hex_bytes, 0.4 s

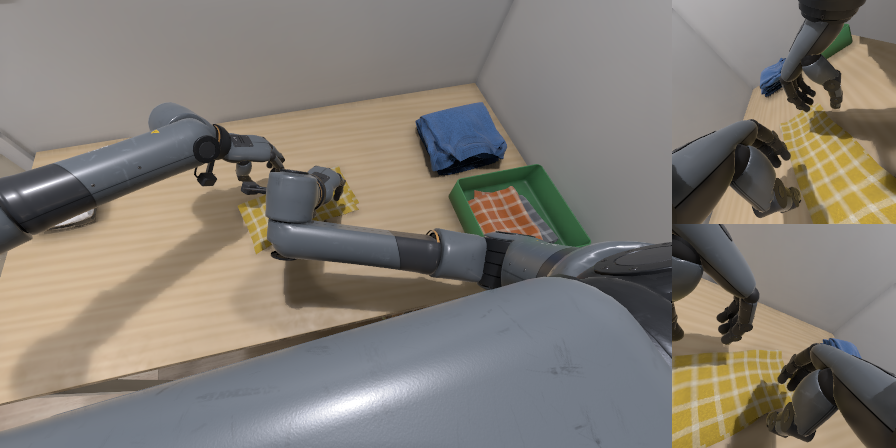R -40 583 355, 0 100 1, 40 -1 92, 40, tips 17 19 124, 26 75 125, 6 75 125, -15 75 121. L -165 576 413, 0 100 0, -87 0 -50, 38, tips 17 -19 123, 26 -74 125, 6 -74 125, -15 -74 121. Base. Camera 666, 0 89 46, 100 0 0

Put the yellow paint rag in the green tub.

8B17858897FE7F497693E8008008008008008008008008008008008007EB73F89C8297F6A81993800800800800800800800800800800800800800800800
